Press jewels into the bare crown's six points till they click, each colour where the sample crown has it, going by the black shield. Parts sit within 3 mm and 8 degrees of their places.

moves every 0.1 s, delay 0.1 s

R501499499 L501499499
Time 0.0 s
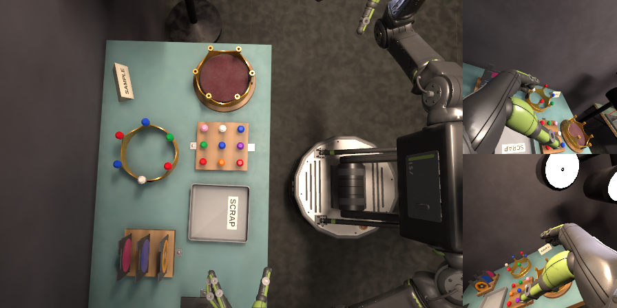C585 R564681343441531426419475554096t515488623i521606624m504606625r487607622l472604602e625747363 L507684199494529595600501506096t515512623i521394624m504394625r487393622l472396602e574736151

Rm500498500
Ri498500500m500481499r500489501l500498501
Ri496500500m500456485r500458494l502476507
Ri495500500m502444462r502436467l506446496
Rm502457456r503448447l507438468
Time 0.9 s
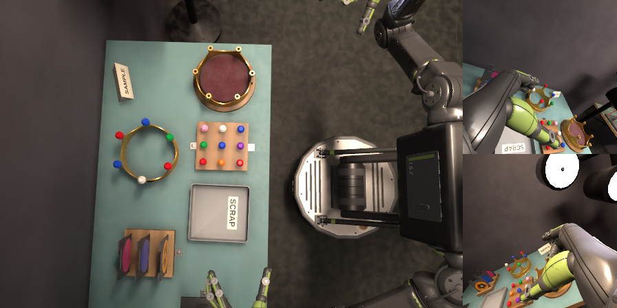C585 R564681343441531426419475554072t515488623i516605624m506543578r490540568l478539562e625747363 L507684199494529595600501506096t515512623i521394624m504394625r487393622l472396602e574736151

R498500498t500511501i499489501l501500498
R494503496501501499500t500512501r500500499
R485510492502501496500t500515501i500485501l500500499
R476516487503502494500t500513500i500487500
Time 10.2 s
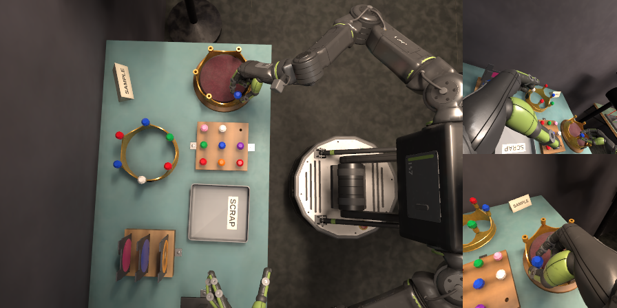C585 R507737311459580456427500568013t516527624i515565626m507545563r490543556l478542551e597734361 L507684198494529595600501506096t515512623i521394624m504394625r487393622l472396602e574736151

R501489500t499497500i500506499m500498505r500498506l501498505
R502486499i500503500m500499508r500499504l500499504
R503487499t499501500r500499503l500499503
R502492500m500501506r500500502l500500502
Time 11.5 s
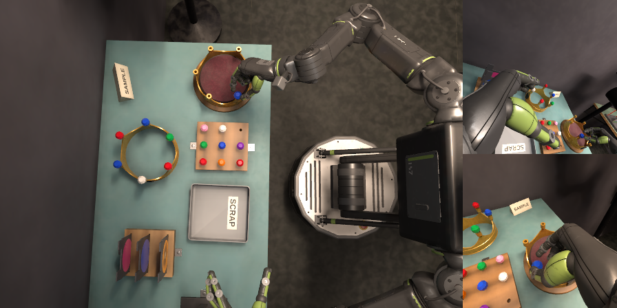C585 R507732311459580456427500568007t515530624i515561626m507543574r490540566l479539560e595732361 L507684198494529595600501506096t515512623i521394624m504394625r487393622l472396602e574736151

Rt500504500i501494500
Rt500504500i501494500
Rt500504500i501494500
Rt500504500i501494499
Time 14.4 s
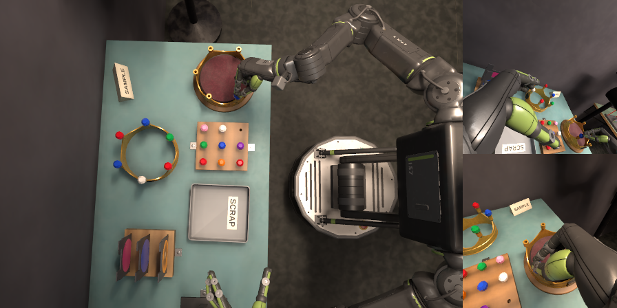C585 R507732311459580456427500568000t515539624i517550625m507544565r490542558l479541553e594732360 L507684198494529595600501506096t515512623i521394624m504394625r487393622l472396602e574736151

Rt500505499m500499504r500499503
Rr500499502
hold
Rt500504499i499500500
Rt500503499m500500501r500500501l500500501
R500496497500501500500t500501499i500502500
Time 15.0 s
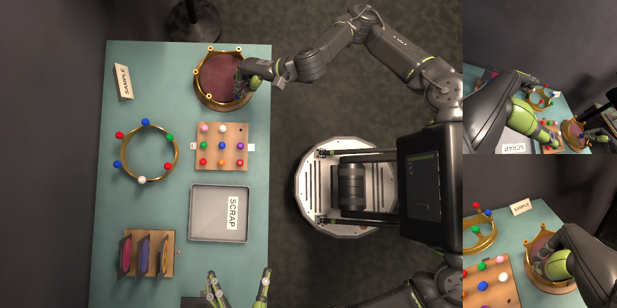C585 R507732311459580456427500568000t514539625i517551626m507543570r490541562l479539556e594732360 L507684198494529595600501506096t515512623i521394624m504394625r487393622l472396602e574736151

R498492493500503500500t500492500i499510501m500500502r500500502l500500502
R494491483500507500500t500483500i498522502m499500503
R489493469500511500500t500482500i497525501r500500502l500500502e465497472
R485502459500514500500r500500502e461490468
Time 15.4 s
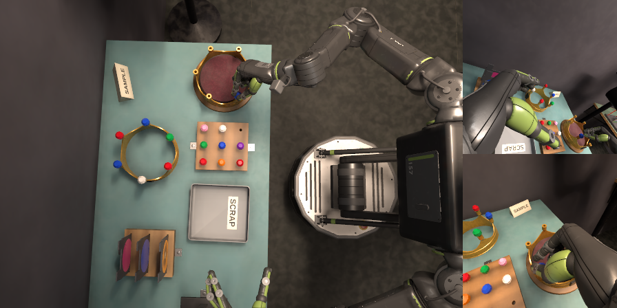C585 R504729306456580459432500573008t514529625i516562628m506543573r490541564l479539558e585731353 L507684199494529595600501506096t515512623i521394624m504394625r487393622l472396602e574736151

R484515458500516501500i500507498e465487469
R488529468500516501500t500499500i500501498e475489475
R495539483500515500500e486492486
R500537495500513500500e493494494
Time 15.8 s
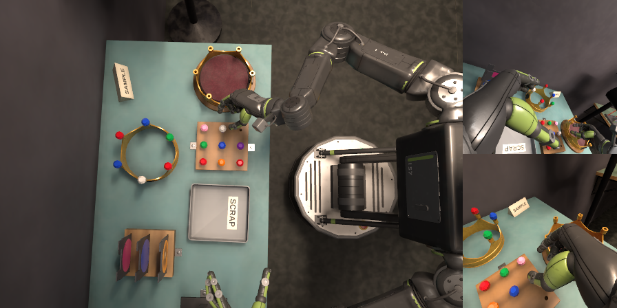C585 R498741290447580472453500588023t514521624i515573626m506543574r490541566l479539559e574727343 L507684198494529595600501506096t515512623i521394624m504394625r487393622l472396602e574736151

R502526500499509500500e496495497
R501513500499504500500e498495500
R501505500500501500500t501500500
hold
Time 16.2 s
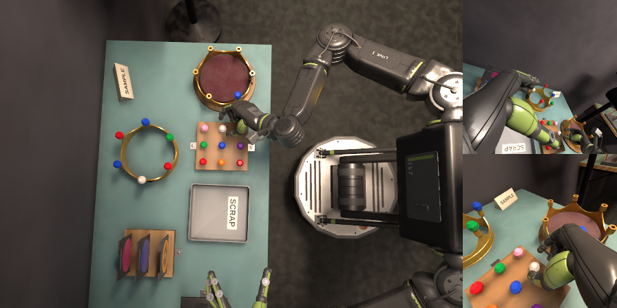C585 R498748290445580476460500592023t514521624i515573626m506543574r490541566l479539559e573725343 L507684198494529595600501506096t515512623i521394624m504394625r487393622l472396602e574736151

hold
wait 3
R502499501
hold
hold
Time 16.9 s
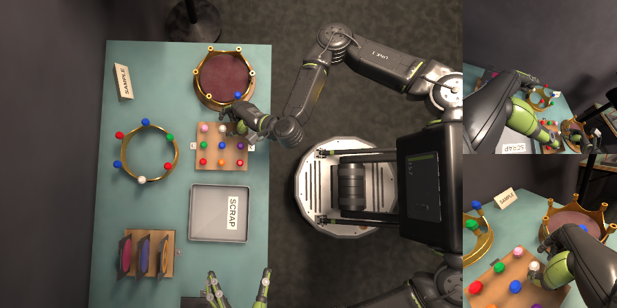C585 R498749290445580476460500592023t515521624i515573626m506543574r490541566l479539559e573725343 L507684198494529595600501506096t515512623i521394624m504394625r487393622l472396602e574736151

hold
R499502499
R497506499e498497498
R496512498e497494499
R496515499e497492500
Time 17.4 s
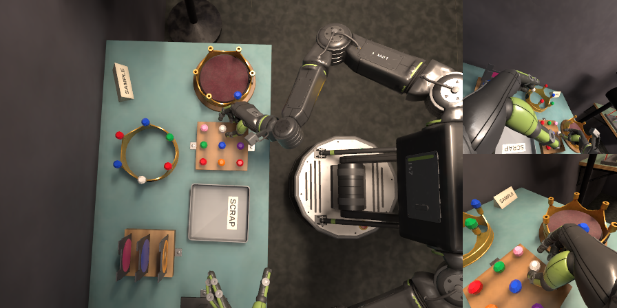C585 R496751290445580476460500592023t515521624i515573626m506543574r490541566l479539559e572724342 L507684198494529595600501506096t515512623i521394624m504394625r487393622l472396602e574736151

R499515500e498496499
R500509501e499497500
R501505500
hold
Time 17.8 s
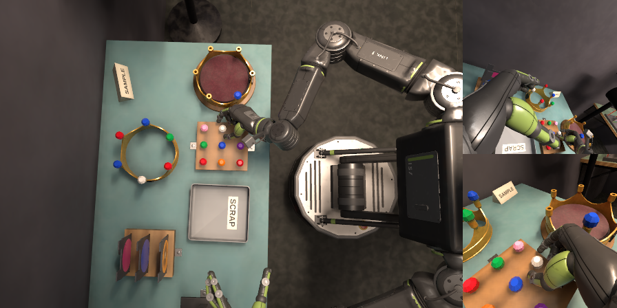C585 R496756290445580477460500592023t515521624i515573626m506543574r490541566l479539559e572722343 L507684198494529595600501506096t515512623i521394624m504394625r487393622l472396602e574736151

hold
hold
Rt500505500i500495500
hold
Rt500505500i500495500
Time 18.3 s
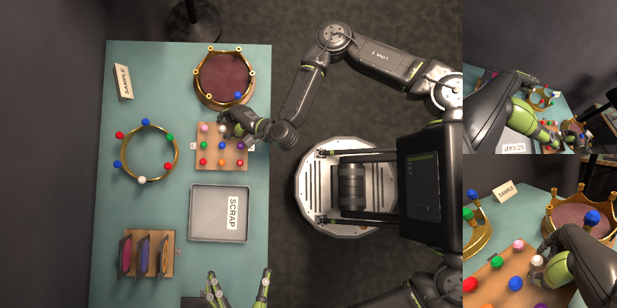C585 R496756289445580476460500592018t515524624i515570626m506543574r490541566l479539559e572723343 L507684198494529595600501506096t515512623i521394624m504394625r487393622l472396602e574736151

Rt500504500i500495500
Rt500504500i500495500
Rt500504500i500495500
Rt500504500i500494500
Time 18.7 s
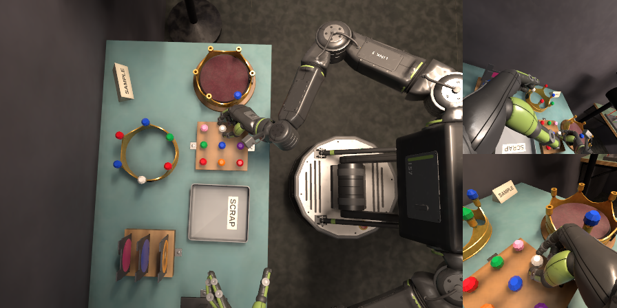C585 R496756289445580476460500592011t515529624i516565626m506543574r490541566l479539559e572723343 L507684198494529595600501506096t515512623i521394624m504394625r487393622l472396602e574736151

Rt499504500i500494500
Rt500505499i501493498r500500499
Rt501512496i502488495m500500497r500500497l500500498
Rt502518494i503483493l501500497
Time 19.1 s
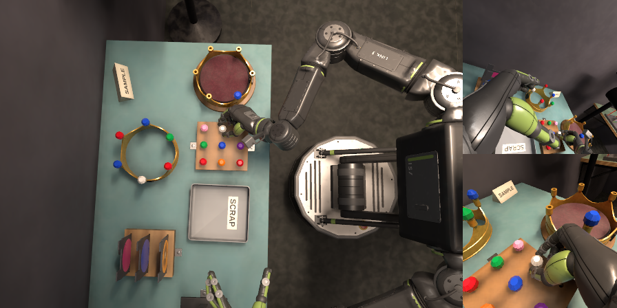C585 R496756289445580476460500592009t515529625i516562626m506543573r490541565l478539559e572723343 L507684198494529595600501506096t515512623i521394624m504394625r487393622l472396602e574736151

Rr500500497
R501495501i502483494m501500497r500500497l501501497
R501488501m501500497e497487501
R501476501m500500497r499500497l500500498e494470503
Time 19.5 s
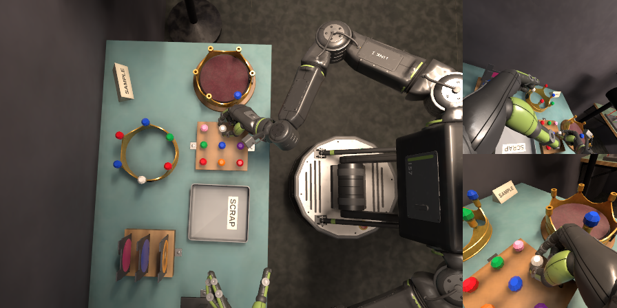C585 R496755290445580476460500592008t515530624i515562625m507543569r491541561l479540555e571720343 L507684198494529595600501506096t515512623i521394624m504394625r487393622l472396602e574736151

R502462501i503483495m500500497r499500497l500500498e494464503
R504453505
R508448511t502518494m500500497r500501497l500501498
R515452520
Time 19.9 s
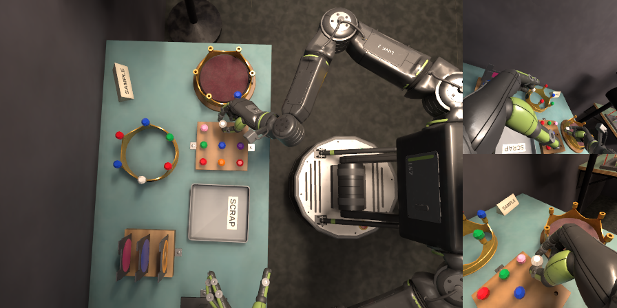C585 R497736291445580476460500592008t515530624i516562626m507543566r490541558l479540553e571707346 L507684198494529595600501506096t515512623i521394624m504394625r487393622l472396602e574736151

R522460531
R528474539500501499500i502482494m500501498r500501499l500501498
R531486545
R532495546
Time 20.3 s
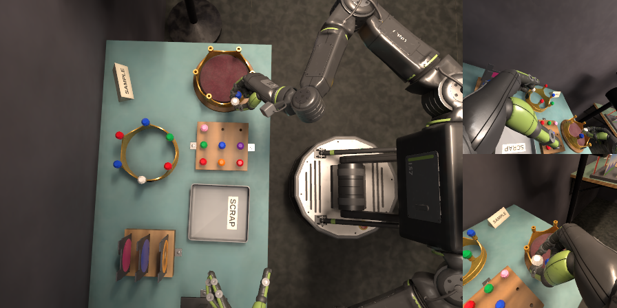C585 R510723310445580477461500592008t516531624i515563626m507544563r490542557l478542551e583702359 L507684198494529595600501506096t515512623i521394624m504394625r487393622l472396602e574736151

R533500546t501517495m500501499r500501499
R532503544
R530506542
R524508532
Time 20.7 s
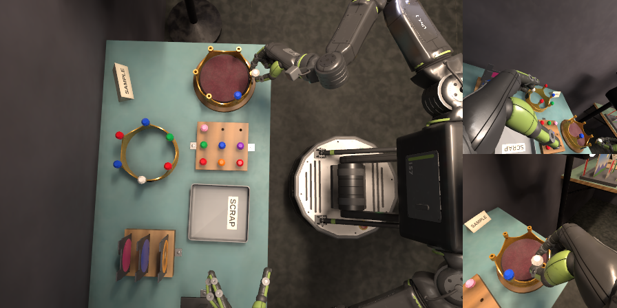C585 R522725327445580477461500592009t515530624i515562626m507545563r490543556l478542551e605702373 L507684198494529595600501506096t515512623i521394624m504394625r487393622l472396602e574736151

R515509519
R506508507
R502504502
R501500500
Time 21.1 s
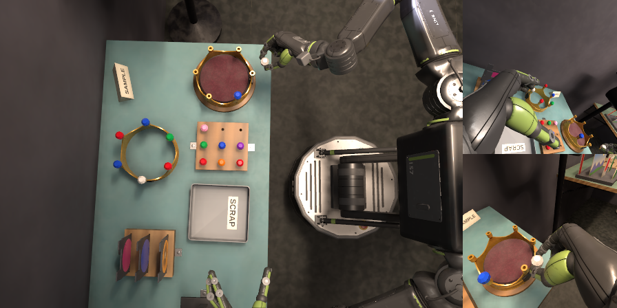C585 R525728332445580477461500592009t515530624i515562626m507545563r490543556l478542551e613702376 L507684198494529595600501506096t515512623i521394624m504394625r487393622l472396602e574736151

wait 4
R501499499
hold
R501499499
hold
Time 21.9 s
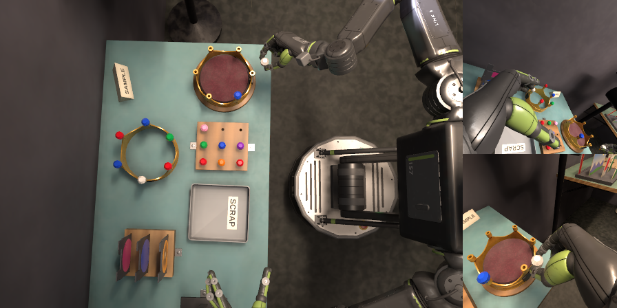C585 R525728332445580477461500592009t515530624i515562626m507545563r490543556l478542551e613702376 L507684198494529595600501506096t515512623i521394624m504394625r487393622l472396602e574736151

hold
R495499497
R489500494
R484503491
R483505490
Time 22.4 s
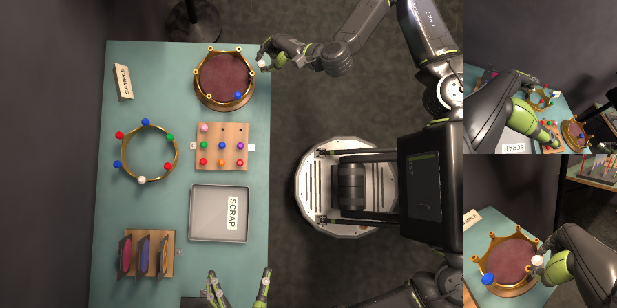C585 R520730329445580477461500592009t515530624i515562626m507545563r490543556l478542551e608703374 L507684198494529595600501506096t515512623i521394624m504394625r487393622l472396602e574736151

R488507493
R496508497
R501508499
R502508500
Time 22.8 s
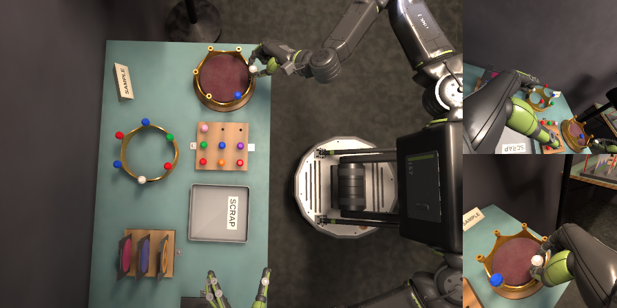C585 R518734328445580477461500592009t515530624i515562626m507545563r490543556l478542551e605705373 L507684198494529595600501506096t515512623i521394624m504394625r487393622l472396602e574736151

R501507500
R501506500499499500500
R501504499
R501501499500500500500
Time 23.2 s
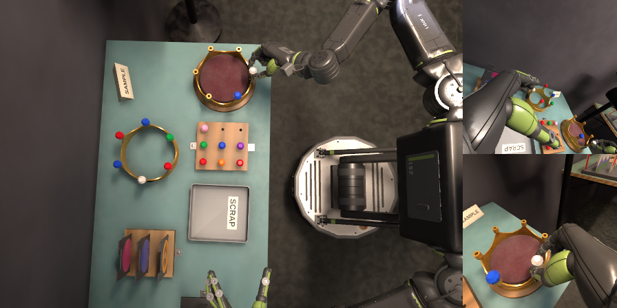C585 R518736328445580476460500592009t515530624i515562626m507545563r490543556l478542551e605706373 L507684198494529595600501506096t515512623i521394624m504394625r487393622l472396602e574736151

hold
hold
R501499500t501509498i502491498
R501500500t500501500i500499500
R501501500t500498500i500502500
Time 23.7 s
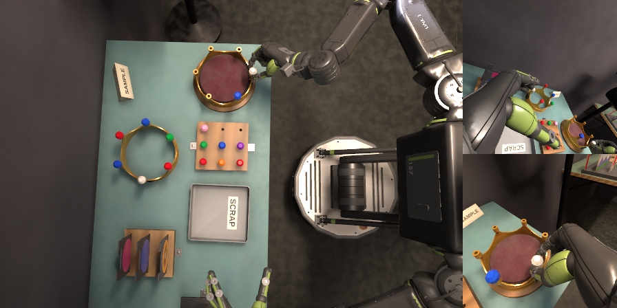C585 R518736328445580476460500592009t515530624i515563626m507545563r490543556l478542551e605706373 L507684198494529595600501506096t515512623i521394624m504394625r487393622l472396602e574736151

Rt500496500i499504500
R501494500t500493500i500508499m500500502r500499502l500499501
R501488500m500498506r500497503l501498505
R502486499t500497500i500503499m500499504r500498506l500499504
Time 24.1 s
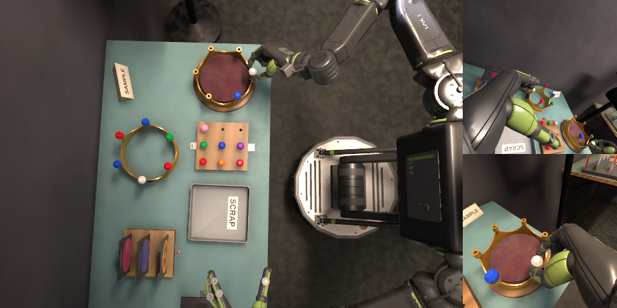C585 R518735328445580476460500592019t515524625i515570625m507545565r490541557l478541552e605705373 L507684198494529595600501506096t515512623i521394624m504394625r487393622l472396602e574736151

R502487499m500500506r500499504l501498504
R501491499t500501500i500499500m500500506r500500503l500499504
Rr500500502l501499504
Rm500500502r500500502
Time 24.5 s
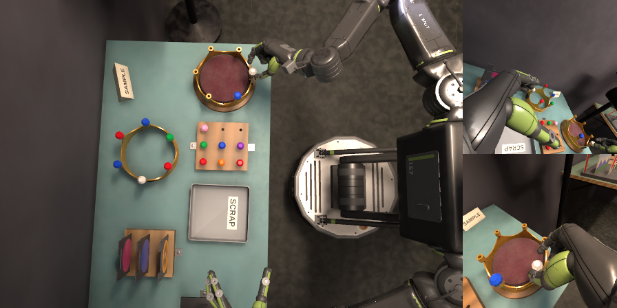C585 R518731328445580476460500592019t515523624i515571625m507544571r490540562l478539557e605704373 L507684198494529595600501506096t515512623i521394624m504394625r487393622l472396602e574736151

Rm499500502r500500502
Rt500505500i500495500r500500503l500500501
hold
Rt500505500i500495500m500500501
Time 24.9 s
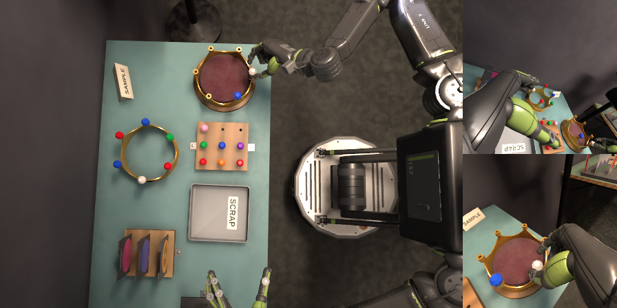C585 R518731328445580476460500592014t515527625i515567625m506543574r490540565l479539559e605704373 L507684198494529595600501506096t515512623i521394624m504394625r487393622l472396602e574736151

Rt500505500i500495500
Rt500504500i500495500
Rt500504500i500495500
Rt500505500i500495500
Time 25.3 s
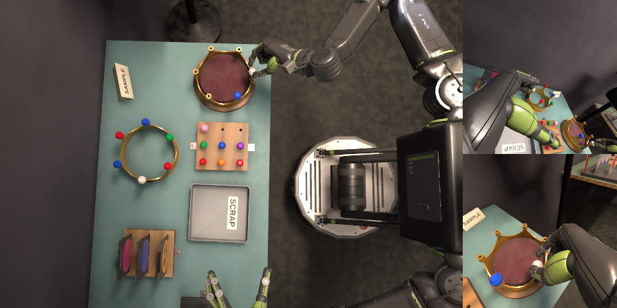C585 R518731328445580476460500592005t515532625i515561626m506543574r490540566l479539559e605704373 L507684198494529595600501506096t515512623i521394624m504394625r487393622l472396602e574736151

Rt500505500i501495500
Rt500505500i501495500
Rt500505500i501494500
Rt500505500i500495500
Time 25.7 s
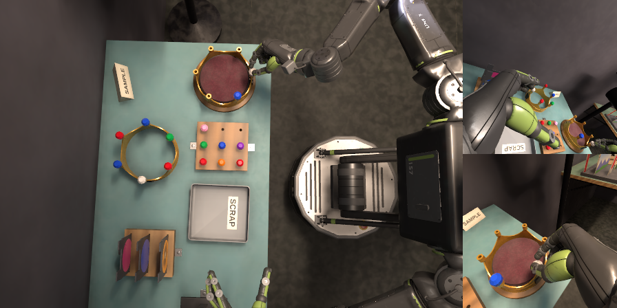C585 R518731328445580476460500592000t515538625i516555626m506543574r490540566l479539559e605704373 L507684198494529595600501506096t515512623i521394624m504394625r487393622l472396602e574736151

Rt500505500i501494500
R501499500t500503499i500496499
R501501500t501509497i502490497m500500498r500500499l500500499
R501504500t500510497i501491497m500500497r500500497l501500497
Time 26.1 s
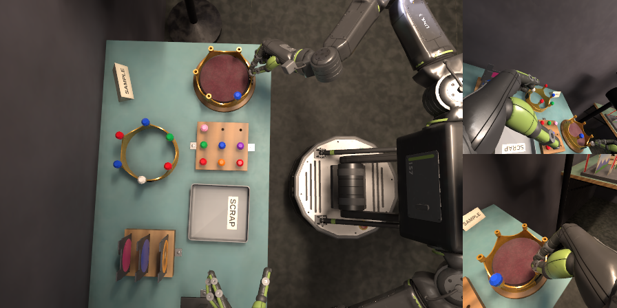C585 R518732328445580476460500592000t515539625i517550625m506543574r490540566l479539559e605704373 L507684198494529595600501506096t515512623i521394624m504394625r487393622l472396602e574736151

R501507499t500505499i500499500m500500497
R501509499i500499500m500500498r500501498l500501498
R501513500t501514496i502489496m500500498r500501499
R501516500t501520493i503481492m500500497r500501498l500501498
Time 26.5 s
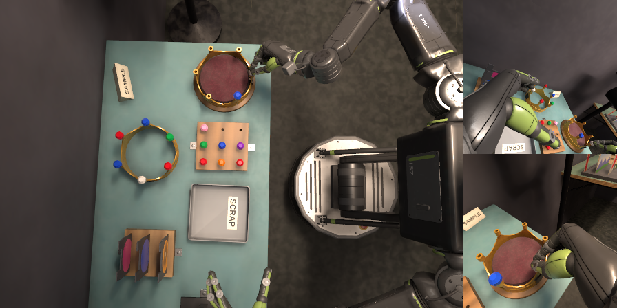C585 R518733328443579476461499592000t517541625i517552626m506544571r490541563l479540556e606705373 L508684198494529595600501506096t515512623i521394624m504394625r487393622l472396602e574736151

R500517500t500520492i503480491m500500497r500500497
R500515500m500500497l501501498
R500504500m500500497r499500497l500501498
R500492500m500500497l500501498
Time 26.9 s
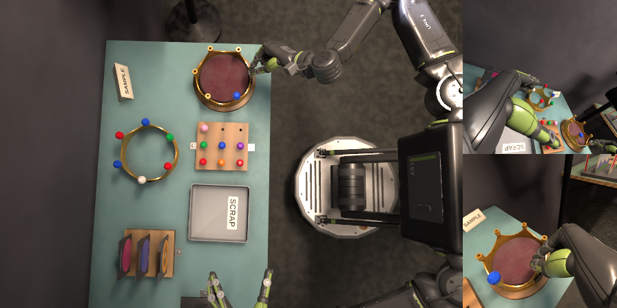C585 R518733328444579476461499592000t518542625i518553626m506544567r490541560l479541554e605705373 L508684198494529595600501506096t515512623i521394624m504394625r487393622l472396602e574736151

R500490500m500500497r500501497l500500498
Rt501517493i502483493r500501498l500501498
Rt501517493i502482493m500501498
Rr500501499
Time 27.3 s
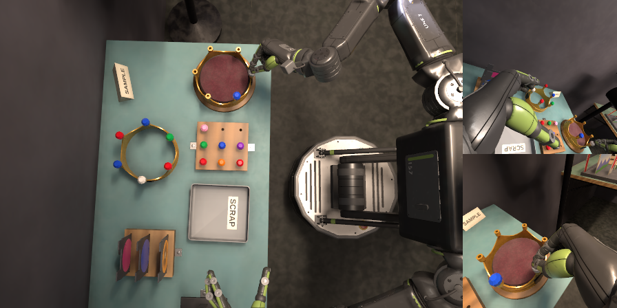C585 R518731328445580476460500592000t515543624i516552626m506544564r490542557l478542552e605705373 L507684199494529595600501506096t515512623i521394624m504394625r487393622l472396602e574736151

Rt501514495i503485494
Rt500502500i500499500m500500502r500500501l501499502
Rt500505499i499497499m500499506r500499505l501498504
R500499500t501513496i500488496m500500502r500500502l501499501
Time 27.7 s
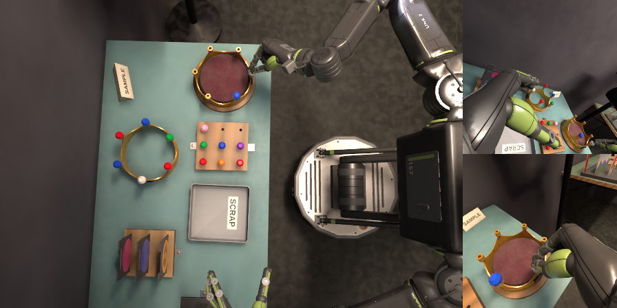C585 R518731328445580476460500592000t515541625i517552626m506544567r490541559l479541554e605705373 L507684198494529595600501506096t515512623i521394624m504394625r487393622l472396602e574736151

Rt500506498i500495498m500500499r500501499l500500499
Rt500504498i500496499m501500500r499500500l501500500
Ri501496499m500499503r500499502l500499502
Rt500505498i501494498r500499503
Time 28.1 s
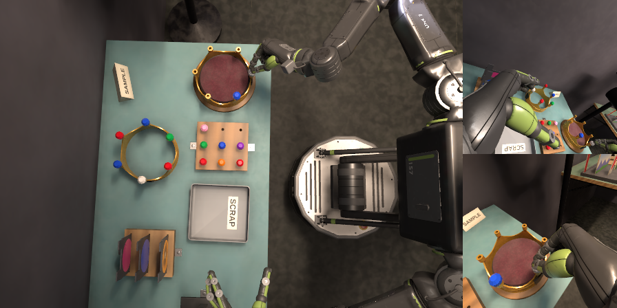C585 R518731328445580476460500592000t514542624i517553626m506543568r490541560l479540554e605705373 L507684198494529595600501506096t515512623i521394624m504394625r487393622l472396602e574736151

Rt501505498
Ri501495498
R501497498t501503499i501497499
R499494494500499500500t500494500i499506501m500500502r500500502l501500502
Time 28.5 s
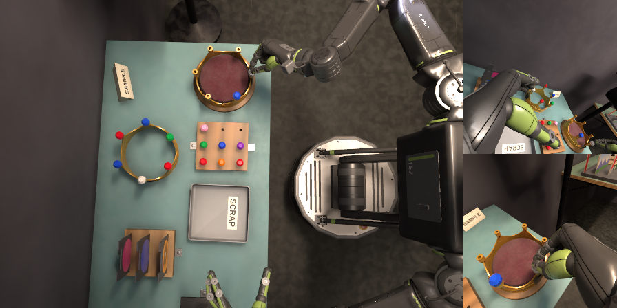C585 R517731328445580476460500592000t515541624i517553626m506543569r490541561l478540555e604705373 L507684198494529595600501506096t515512623i521394624m504394625r487393622l472396602e574736151

R496493486500498501500t500483500i498517501m500500504l500500502
R491493475500496501500t500479500i498520500m500500505r500501503
R486494465500495501500t500484500m500500502r500500502l500500502
R483496458500494501500m500500502r500500502
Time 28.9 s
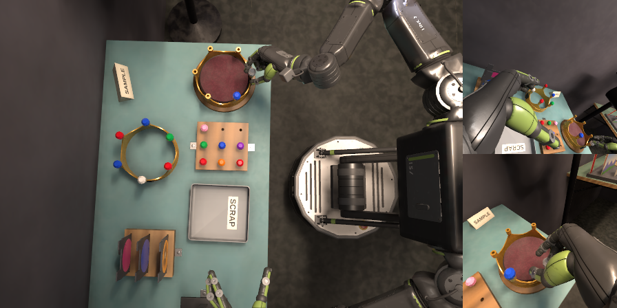C585 R512728316446579472455500589021t515522624i515572626m506543573r490541564l478540558e596705368 L507684198494529595600501506096t515512623i521394624m504394625r487393622l472396602e574736151

R482497454499493501500
R481498453499493501500r500499501l500500501
R482500454499493502500
R482504454500493502500t500501500r500499501
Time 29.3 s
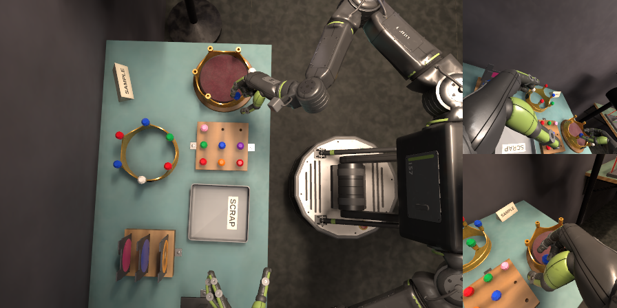C585 R504729295448578466446500584023t515520624i515573626m506543574r490540565l478540559e581707357 L507684198494529595600501506096t515512623i521394624m504394625r487393622l472396602e574736151

R483512456500493501500
R485523461499493501500
R489531470499493501500
R493535482499494501500
